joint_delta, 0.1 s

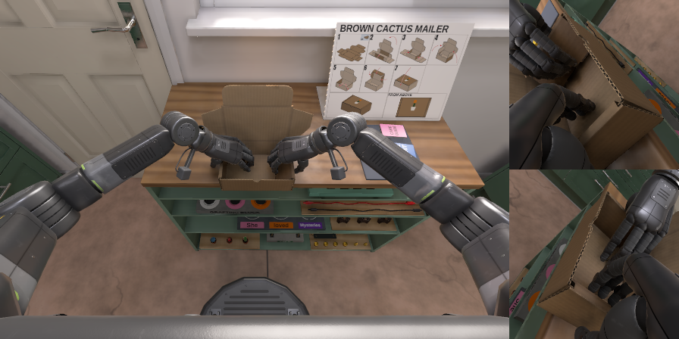R joints 42 36 -53 93 76 -62 -51, 458 -97 822, 13 3 -99, 7 100 4, 44, tips 15 20 124, 21 79 125, 4 79 125, -12 76 122, -28 78 109. L joints 49 32 -62 88 75 -57 -58, 480 72 808, 25 1 -97, 6 100 3, 95, tips 15 8 124, 21 -100 126, 4 -103 125, -12 -103 122, -28 -101 104. Torso joints 320. Base. Head 0 55. Camera 74 -1 1400, 55 0 -83, 0 -100 0

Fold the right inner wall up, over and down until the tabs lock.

R511490479502452489534492t500504500i500495500m500496500r500496500l500497500 L501498493496490494502497t500500501i503502500r500500500l500499499 B500500500
